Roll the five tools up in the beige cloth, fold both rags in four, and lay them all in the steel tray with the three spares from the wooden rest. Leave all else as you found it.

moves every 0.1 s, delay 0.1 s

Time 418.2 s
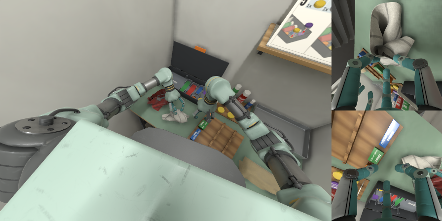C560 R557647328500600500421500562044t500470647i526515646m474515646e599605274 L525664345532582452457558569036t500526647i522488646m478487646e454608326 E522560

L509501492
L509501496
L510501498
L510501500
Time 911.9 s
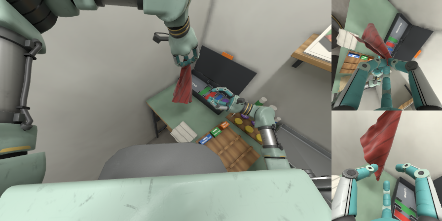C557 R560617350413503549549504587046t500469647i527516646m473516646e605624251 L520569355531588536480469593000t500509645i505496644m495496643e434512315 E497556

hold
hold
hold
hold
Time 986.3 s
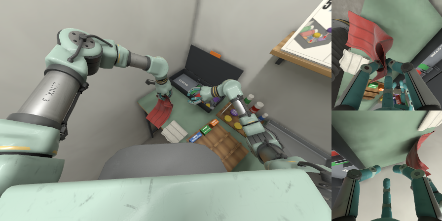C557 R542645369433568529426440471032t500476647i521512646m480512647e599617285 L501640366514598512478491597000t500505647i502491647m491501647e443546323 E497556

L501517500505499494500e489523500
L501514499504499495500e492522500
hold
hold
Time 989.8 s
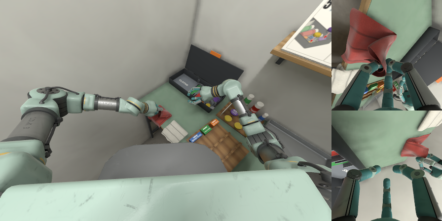C557 R542644369433568529426440471032t500476647i521512646m480512647e599617285 L490656354547575547465467588000t500505647i502491647m491501647e404579307 E497556

L490508489507499493500
L491508489507499493500
L490508489508499493500
L491508489508500493500
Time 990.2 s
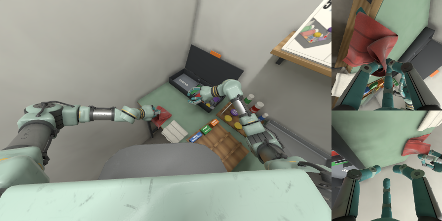C557 R542644369433568529426440471032t500476647i521512647m480512647e600617285 L488658351552567553461463585000t500504647i502491647m491501647e398588298 E497556

L491508489507500493500
L491508490507499493500
L491508490507499493500
L491508490507499494500
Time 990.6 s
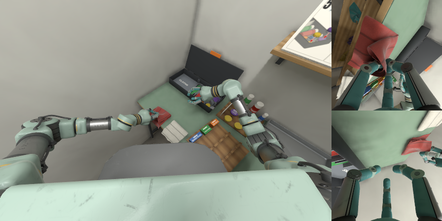C557 R542644369433568529426440471032t500476647i521512646m480512647e600617285 L485661348557558558458460581000t500504647i501491647m491501647e393597288 E497556

L492507490507499494500
L493506491506500494500
L492507491506500494500
L492506491506499494500
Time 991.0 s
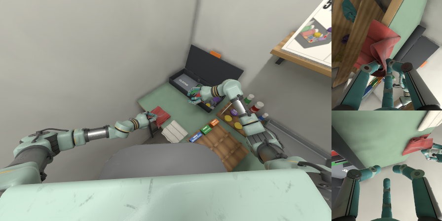C557 R542644370433568529426440471032t500476647i521512647m480512647e600617285 L483664345560550563455457578000t500504647i501491647m491501647e391605278 E497556

L492507491507499494500
L493506491507499494500
L493506491506499494500
L495504493
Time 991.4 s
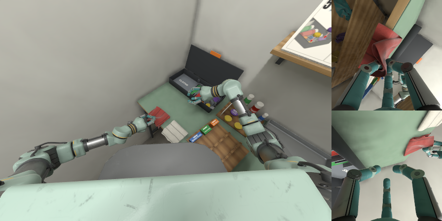C557 R542644370433568529426440471032t500476647i521512647m480512647e600617285 L480666343562541566451454574000t500504647i501491647m491501647e391612267 E497556

hold
L498500498502500499500
hold
L500499499
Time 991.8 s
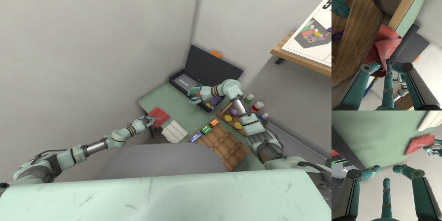C556 R542644370433568529426440471032t500476647i521512647m480512647e599617286 L479667342563538568449454573000t500504647i501491647m491501647e392617261 E497556

hold
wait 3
L501499500
hold
hold
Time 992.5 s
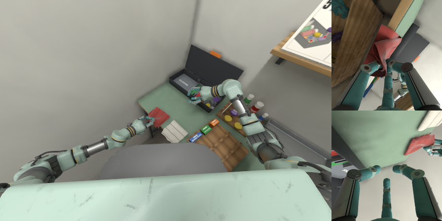C556 R542644370433568529426440471032t500476647i521512646m480512647e599617286 L479667342563537568449454573000t500504647i501491647m491501647e392617260 E497556

hold
hold
R489502494500498498500t500509500i493496500m507496500
R477505489499495496500t500512500i490494500m510494500
R467507485499492494500t500509500i492496500m507496500
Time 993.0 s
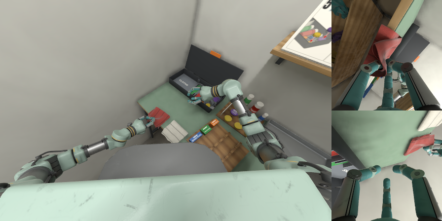C556 R541645369433569528425440470025t500480647i519511647m482511647e599617286 L480667342563537568449454573000t500504647i501491647m491501647e392617260 E497556

R465507484499491493500t500507496i490494495m510494495
R464508484499491492500t500502500i497498500m503498500
R464508484498492493500t500507497i492495496m508495496
R464508484498492493500t500514493i484491490m516491490
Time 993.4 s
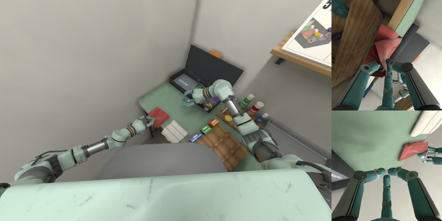C556 R531648364436574522424445464006t500488645i510505644m491505644e595618288 L479667342563537568449454573000t500504647i501491647m491501647e392617260 E497556

R464508483498491493500t500499501i501501501m498501501
R465508483499491492500t500498501i501501501m499500501e476503511
R464507484499491493500t500495503i505503503m495503503e474503511
R466508484499492493500t500498501i502502502m497502502e474502511
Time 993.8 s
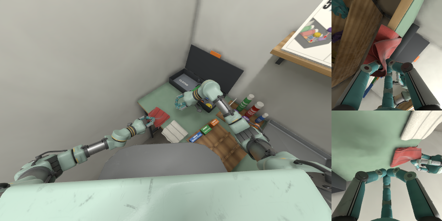C556 R519651359441579514424451458002t500490645i508504645m492504645e589618291 L480667342563537568449454573000t500504647i501491647m491501647e392617260 E497556

R467508485498492493500e475501512
R470509486499491492500e475499512
R474509488499492493500
R477510490499494495500
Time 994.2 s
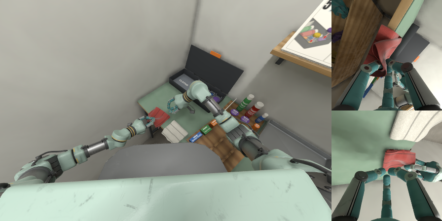C556 R507655354447585507424457451007t500488646i510506647m490506647e579619295 L480667342563537568449454573000t500504647i501491647m491501647e393617260 E497556

R481511491
R485511493
R488511494
R492511497
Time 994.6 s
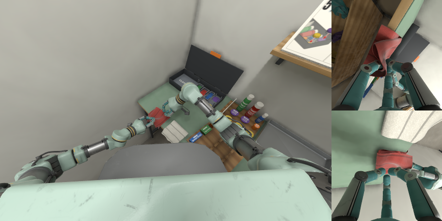C556 R502659351450587504425459448007t500488646i510506647m490506647e576620295 L480667342563537568449454573000t500504647i501491647m491501647e393618260 E497556

R494512498
R495513498
R495513498
R495513498
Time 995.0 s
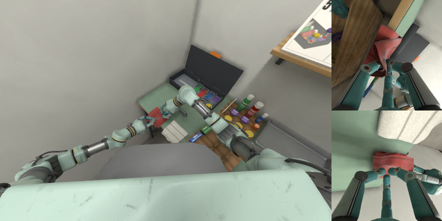C556 R499663351450587504425459448007t500488646i510506647m490506647e573622294 L480667342563537568449454573000t500504647i501491647m491501647e393618260 E497556

R496511498
R497507498
hold
R500500499
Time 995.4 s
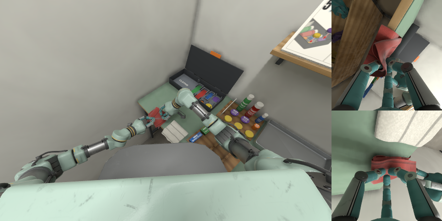C556 R497667350450587504425459448007t500488646i510506647m490506647e571623293 L480667342563537568449454573000t500504647i501491647m491501647e393618260 E497556

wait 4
R501499499
hold
hold
Lt500475482i473524472m533515472
Lt500487491i485517486m521508486
L501498499t500501498i501508497m505499497
Lt500506500i508504500m499495500
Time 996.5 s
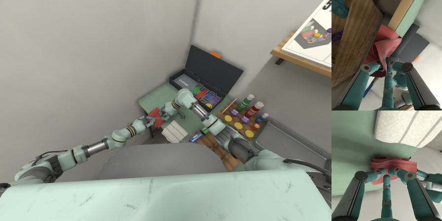C556 R497668350450587504425459448007t500488646i510506647m490506647e571623293 L480667342563537568449454573000t500505647i501491647m491501647e393618260 E497556

Lt500505500i509504500m499495500
L500498499t500504500i508504500m499494499
Lt500502500i505502500m501495499
Lt500499500i501500500m501497500
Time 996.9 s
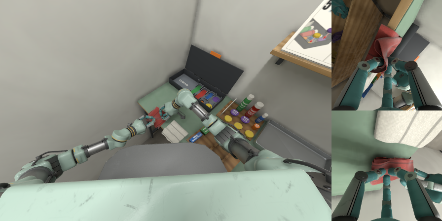C556 R497668350450587504425459448007t500488646i510506647m490506647e571623293 L480667342563537568449454573006t500511647i510495647m490497647e393618260 E497556

Lt500501500i501498500m499498500
hold
L501498499t500505500i503497500m496498500
hold
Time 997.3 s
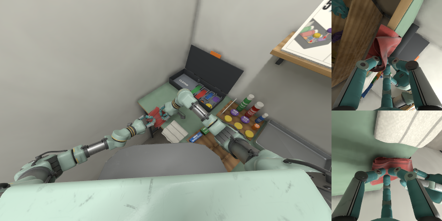C556 R497668350450587504425459448007t500488646i510506647m490506647e571623293 L480667342563537568449454573010t500513647i512494646m489494646e393617260 E497556

L500497499i502498500
R501498499 L500498499
Lt500503500i502498500m497498500
L501498498
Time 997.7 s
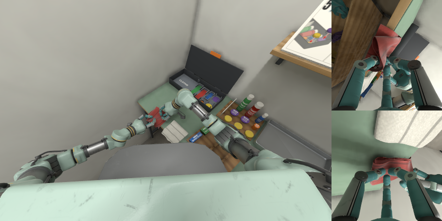C556 R497668350450587504425459448007t500488646i510506647m490506647e571623293 L479667342563537568449454573016t500516647i514492647m487492646e392617260 E497556

Lt500502500m498499500
hold
L500498499t500503500i503499500m497499500
hold
Lt500502500
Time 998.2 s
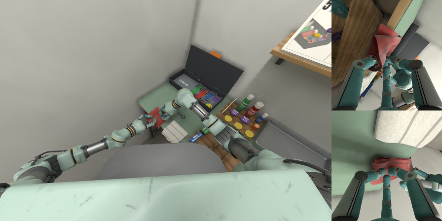C556 R497668350450587504425459448007t500488646i510506647m490506647e571623293 L480666341563537568449454573021t500519647i516491647m484491646e392617260 E497556

Li501499500m499499500
L500498498501500499500t500507500i506496500m494496500
L497499495502500498500i506496500
L494500492504501496500
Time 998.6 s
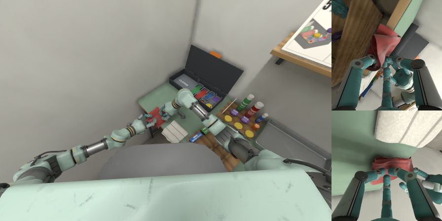C556 R497668350450587504425459448007t500488646i510506647m490506647e571623293 L479666341564536568449454573031t500524647i520488647m480488646e392617260 E497556

L492500490505501495500
L491501489505501495500
L491501489505501495500
L491502490505501495500
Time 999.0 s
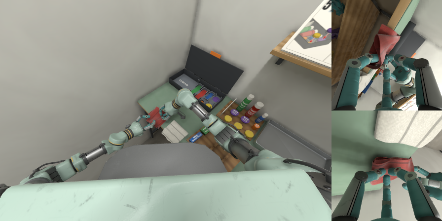C556 R497667350450587504425459448007t500488646i510506647m490506647e571623293 L476667338567529569447453571040t500528647i524486647m476486646e395623248 E497556

L491502490506501495500
L491502490506501495500
L491501490505501495500e520516472
L492501491504501496500
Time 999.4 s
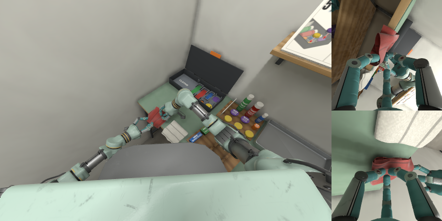C556 R497668350450587504425459448007t500488646i510506647m490506647e571623293 L473667335569521569446451568040t500528647i524486647m476486646e401629237 E497556

hold
hold
hold
hold
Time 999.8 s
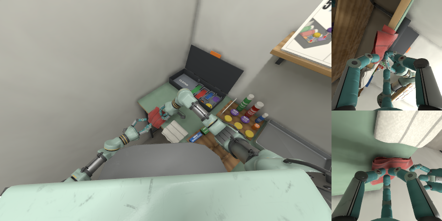C556 R497667350450587504425459448007t500488646i510506647m490506647e571623293 L472667334570518569445451568040t500528647i524486647m476486646e403630234 E497556

hold
L500501500502500498500t500508500i507496500m493496500
L500503500503500497500t500514500i512493500m487493500
L499505501504500496500
L499506501504500496500
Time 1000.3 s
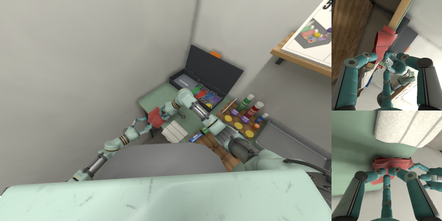C556 R497667350450587504425459448007t500488646i510506647m490506647e571623293 L472668334570515570444451567057t500537647i531482647m469482647e406631233 E497556

L499506502504500495500m497498500
L500506501504500495500
L500506501504500495500
L499506501504499495500
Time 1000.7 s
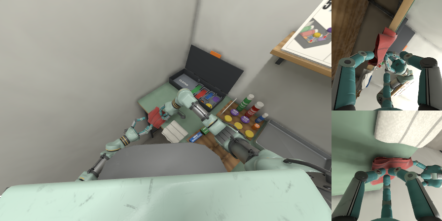C556 R497667350450587504425459448007t500488646i510506647m490506647e571623293 L472670335571508570442451565068t500542647i536479647m464479647e412635232 E497556

L499506501504499495500
L500505502504500496500
L504503505503500497500
L508501508
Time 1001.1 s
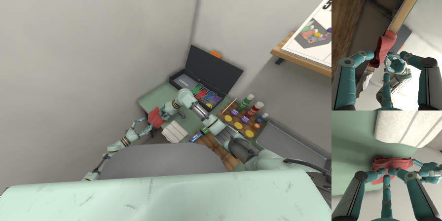C556 R497667350450587504425459448007t500488646i510506647m490506647e571623293 L471672336571501571439451562068t500542647i536479647m464479647e417637233 E497556

L512500510
L513499510
L513499511
L513499511
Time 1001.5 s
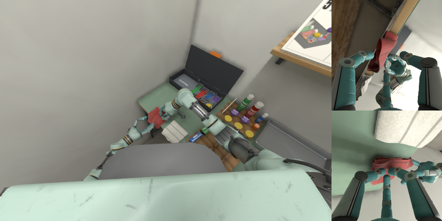C556 R497667350450587504425459448007t500488646i510506647m490506647e571623293 L475673339571500571438451562068t500542647i536479647m464479647e421638237 E497556

L513499511
L512499510t500496500i497502500m503502500
Lt500493498i491505498m509505498
L503498502t500497500i497502500m503501500
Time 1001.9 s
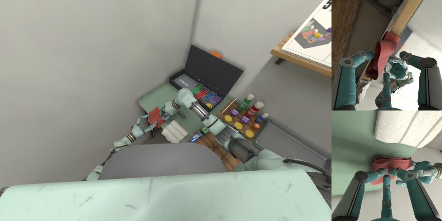C556 R497667350450587504425459448007t500488646i510506647m490506647e571623293 L479673343571500571438452562062t500539647i533481646m466481646e424638241 E497556

L500498498t500495500i496502500m504502500
L498497497t500496500i495503500m504503500
Lt500486497i483510495m516510495
L498497498t500496500i496502500m504502500
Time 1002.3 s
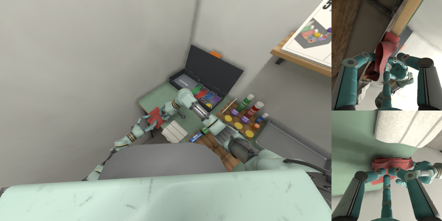C556 R497667350450587504425459448007t500488646i510506647m490506647e571623293 L479673343571500571438451562046t500532646i526485646m473485645e424638241 E497556

Lt500497501i498502501m502501501
L500497498t500499502i502499503m499499503
Lt500499500i498501500m502501500
Lt500490497i487507495m513507495
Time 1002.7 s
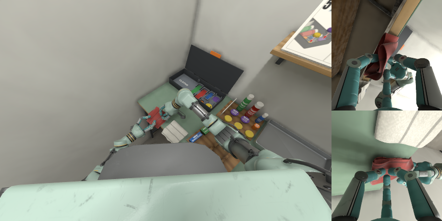C556 R497667350450587504425459448007t500488646i510506647m490506647e571623293 L478672343571500571438451562039t500528647i523487647m476486646e423638240 E497556

Lt500499500i499500500m501500500
Lt500494499i493504498m506504498
Lt500501502i502499503m497499503
L500498500t500495498i494504498m505503498
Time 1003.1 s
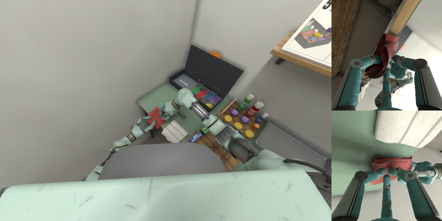C556 R497667350450587504425459448007t500488646i510506647m490506647e571623293 L478672343571500571438451562027t500523645i517490645m482490645e423638240 E497556

Lt500486494i483510491m517510491
Lt500498499i498501499m502501499
L500498499t500492497i490506494m510505495
Lt500486493i482510488m518509489
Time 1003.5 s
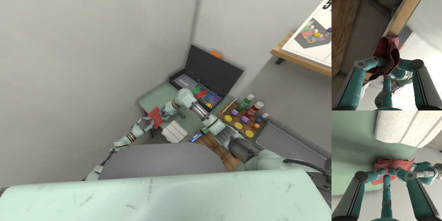C556 R497667350450587504425459448007t500488646i510506647m490506647e571623293 L478672343571500571438451562012t500516643i511494643m488494642e423638240 E497556

Lt500479489i476514482m524513483
Li477513483
Li476513483
L500498499t500485491i476514482m522508485
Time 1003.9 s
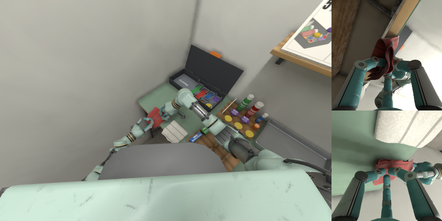C556 R497667350450587504425459448007t500488646i510506647m490506647e571623293 L478672343571500571438451562002t500509641i508494642m493502639e423638240 E497556

Lt500485491
L500497499
Li476515482m521505486
Lt500484490
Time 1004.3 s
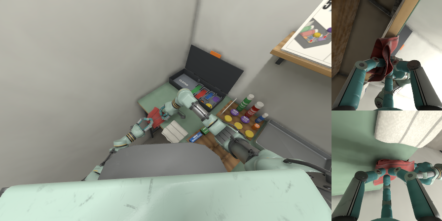C556 R497667350450587504425459448007t500488646i510506647m490506647e571623293 L478672343571500571438451562002t500509642i508494642m492502639e423638240 E497556

Li476516481m522506485
hold
Lt500483490
Lm523506485
Li475516480
Lt500483489
Lm524507483
Lt500482488
hold
Rt500495500i504502500m496502500
R501495500t500487500i511506500m489506500
R501492501t500479500i518510500m482510500
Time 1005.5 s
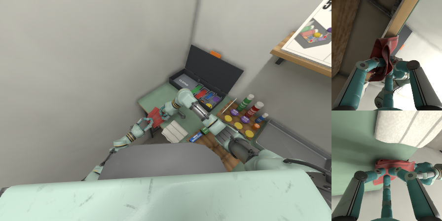C556 R497667350450587504425459448015t500484646i513508646m487508646e571623293 L478671343571500571438451562002t500509643i507494643m492503640e423638240 E497556

R502489502
R501489503500501499500m490506500
R500492505497506496500
R498495506493512492500
